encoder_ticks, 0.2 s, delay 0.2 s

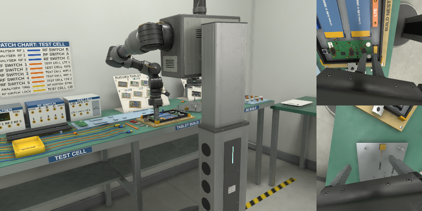R joints 88 43 -109 110 -71 -8 -155, 468 -300 116, 0 0 -100, 76 65 0, 110. L joints 79 8 -116 115 -70 -21 -86, 356 86 47, 0 1 -100, -98 20 0, 17. Torso joints 814. Base. Camera -914 798 434, 85 -49 -21, -50 -86 -4
3054,2535,803,3295,1242,1957,287,110,2949,2143,734,3354,1254,1812,1065,17,814,0,0,2048

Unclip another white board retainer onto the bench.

3054,2535,803,3295,1242,1957,286,110,2939,2146,731,3342,1263,1805,1054,17,814,0,0,2048
